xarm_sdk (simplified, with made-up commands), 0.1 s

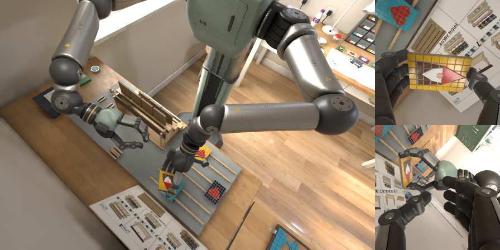R 629 72 1197, -30 86 -41, -77 3 64, 18, tips 0 -18 144, 23 16 146, 0 17 146, -23 16 147. L 648 208 1074, 59 1 -81, 68 54 50, 83, tips 0 52 145, 23 -48 146, 0 -48 146, -23 -49 147. Base. Camera 776 296 1742, -45 -23 -86, -60 79 11
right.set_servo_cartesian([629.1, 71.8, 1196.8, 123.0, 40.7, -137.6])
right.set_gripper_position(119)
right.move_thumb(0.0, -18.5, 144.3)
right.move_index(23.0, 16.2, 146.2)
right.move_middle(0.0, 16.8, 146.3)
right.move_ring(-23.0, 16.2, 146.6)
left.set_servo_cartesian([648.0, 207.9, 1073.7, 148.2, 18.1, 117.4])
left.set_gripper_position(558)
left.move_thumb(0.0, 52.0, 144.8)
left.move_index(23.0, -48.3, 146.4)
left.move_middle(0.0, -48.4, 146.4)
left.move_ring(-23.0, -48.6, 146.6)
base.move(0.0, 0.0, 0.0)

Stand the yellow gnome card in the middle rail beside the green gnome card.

right.set_servo_cartesian([628.9, 71.4, 1196.9, 123.1, 40.7, -137.6])
right.set_gripper_position(120)
right.move_thumb(0.0, -18.6, 144.4)
right.move_index(23.0, 16.6, 146.3)
right.move_middle(0.0, 16.6, 146.2)
right.move_ring(-23.0, 16.3, 146.6)
left.set_servo_cartesian([642.4, 195.3, 1089.9, 143.4, 15.4, 108.5])
left.set_gripper_position(456)
left.move_thumb(0.0, 19.4, 140.8)
left.move_index(23.0, -31.0, 145.4)
left.move_middle(0.0, -30.2, 145.3)
left.move_ring(-23.0, -30.3, 145.5)
base.move(0.2, 0.0, 0.0)
